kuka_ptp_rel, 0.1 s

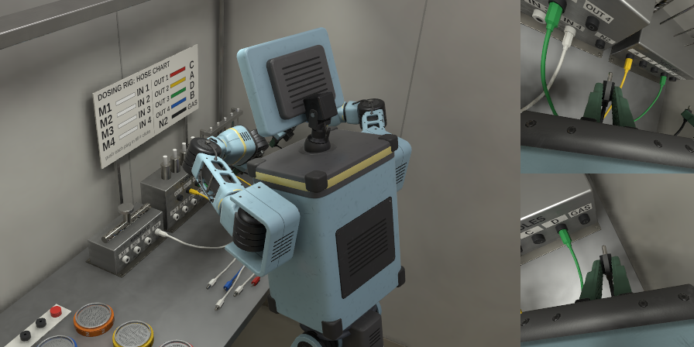R joints 107 59 -106 82 73 -50 26, 621 -454 131, 52 -8 -85, 6 -99 13, 15. L joints 110 -12 -107 72 -116 65 -58, 536 -167 156, 57 -14 -81, 32 -87 38, 15. Torso joints 488. Base. Camera -768 1066 1218, 59 -62 -51, -70 -71 4

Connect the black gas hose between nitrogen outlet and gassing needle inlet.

R: PTP_REL {A1 -0.18, A2 -2.35, A3 -1.79, A4 -3.78, A5 2.72, A6 2.80, A7 -5.36}
R: GRIP(0.2)
L: PTP_REL {A1 -2.08, A2 -0.58, A3 -0.76, A4 -3.56, A5 -0.75, A6 -3.13, A7 -2.25}
L: GRIP(0.3)
